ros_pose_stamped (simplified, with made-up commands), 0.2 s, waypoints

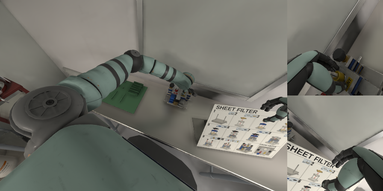R 444 -270 336, 0 -1 -100, 100 1 0, 43, tips 12 12 104, 18 67 105, 3 67 106. L 565 23 141, 0 0 -100, -99 14 0, 31, tips 13 -17 104, 18 -61 105, 3 -61 105. Base. Head 33 54. Camera 57 38 674, 50 32 -81, 54 -84 0
right_pose: {position: {x: 0.4439, y: -0.2697, z: 0.3361}, orientation: {x: 0.704, y: 0.710, z: -0.002, w: 0.002}}
right_gripper: {position: 0.0426}
right_thumb: {thumb_x: 0.0124, thumb_y: 0.0115, thumb_z: 0.1042}
right_index: {index_x: 0.0177, index_y: 0.0668, index_z: 0.1049}
right_middle: {middle_x: 0.0031, middle_y: 0.0668, middle_z: 0.1056}
left_pose: {position: {x: 0.5650, y: 0.0234, z: 0.1414}, orientation: {x: -0.655, y: 0.755, z: 0.000, w: 0.001}}
left_gripper: {position: 0.0307}
left_thumb: {thumb_x: 0.0126, thumb_y: -0.0173, thumb_z: 0.1043}
left_index: {index_x: 0.0177, index_y: -0.0607, index_z: 0.1049}
left_middle: {middle_x: 0.0029, middle_y: -0.0606, middle_z: 0.1054}
base: {forward: 0.0000, left: 0.0000, turn_left: 0.000}
head: {pan: 0.568, tilt: 0.934}

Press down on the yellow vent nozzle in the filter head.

right_pose: {position: {x: 0.4438, y: -0.2698, z: 0.3361}, orientation: {x: 0.705, y: 0.710, z: -0.002, w: 0.002}}
right_gripper: {position: 0.0427}
right_thumb: {thumb_x: 0.0126, thumb_y: 0.0112, thumb_z: 0.1042}
right_middle: {middle_x: 0.0026, middle_y: 0.0674, middle_z: 0.1055}
left_pose: {position: {x: 0.5653, y: 0.0240, z: 0.1479}, orientation: {x: -0.656, y: 0.755, z: -0.001, w: 0.002}}
left_gripper: {position: 0.0310}
left_thumb: {thumb_x: 0.0123, thumb_y: -0.0172, thumb_z: 0.1043}
left_index: {index_x: 0.0176, index_y: -0.0601, index_z: 0.1048}
left_middle: {middle_x: 0.0030, middle_y: -0.0608, middle_z: 0.1055}
head: {pan: 0.567, tilt: 0.934}
